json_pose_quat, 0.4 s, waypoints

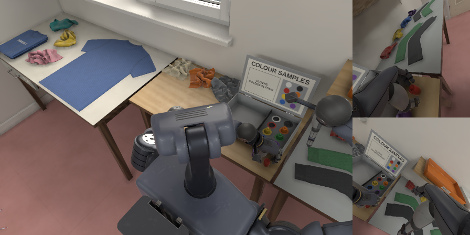R 443 -161 352, 0 0 -100, 100 0 0, 96, tips 15 -12 123, 21 106 124, 4 106 125, -13 107 122, -28 104 102. L 460 -40 33, 0 0 -100, -65 76 0, 39, tips 15 -20 124, 24 -74 126, 6 -74 125, -10 -40 66, -22 -39 60. Base. Camera -165 -187 1006, 45 49 -75, 64 -76 -11
{"right": {"position": [0.443, -0.161, 0.352], "rotation": [0.000, 0.707, 0.707, 0.000], "gripper": 0.096, "thumb": [0.015, -0.012, 0.123], "index": [0.021, 0.106, 0.124], "middle": [0.004, 0.106, 0.125], "ring": [-0.013, 0.107, 0.122], "little": [-0.028, 0.104, 0.102]}, "left": {"position": [0.460, -0.040, 0.033], "rotation": [0.002, 0.347, -0.938, -0.001], "gripper": 0.039, "thumb": [0.015, -0.020, 0.124], "index": [0.024, -0.074, 0.126], "middle": [0.006, -0.074, 0.125], "ring": [-0.010, -0.040, 0.066], "little": [-0.022, -0.039, 0.060]}, "base": [0.000, 0.000, 0.000]}

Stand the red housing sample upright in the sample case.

{"left": {"position": [0.460, -0.040, 0.031], "rotation": [0.002, 0.348, -0.938, 0.000], "gripper": 0.030, "thumb": [0.015, -0.025, 0.124], "index": [0.024, -0.068, 0.126], "middle": [0.006, -0.069, 0.125], "ring": [-0.010, -0.041, 0.066], "little": [-0.021, -0.039, 0.060]}, "base": [0.000, 0.000, -0.001]}
